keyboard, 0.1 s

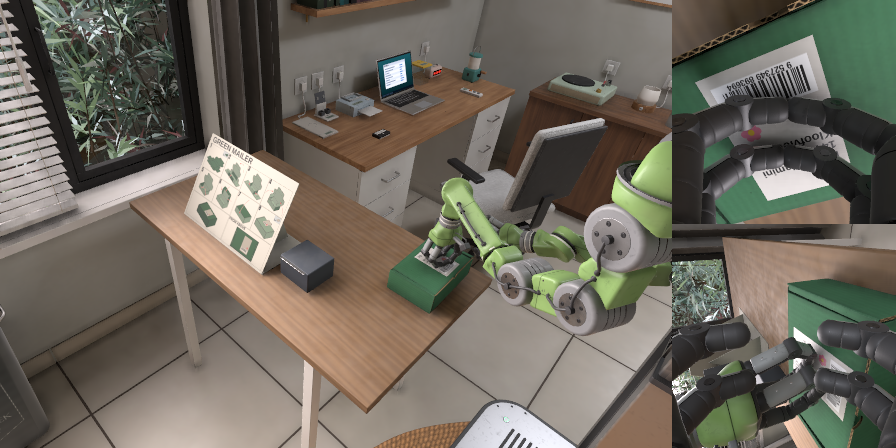R 463 807 1033, -68 44 58, 34 90 -29, 40, tips 18 -28 130, 18 28 131, -18 28 131, -18 -28 131. L 368 883 1002, 0 100 0, -90 0 -43, 0, tips 18 8 131, 18 -4 130, -18 -6 131, -18 6 131. Base. Camera 953, 4 60 80, 100 -7 0

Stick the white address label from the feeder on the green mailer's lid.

R> x1 L> f3
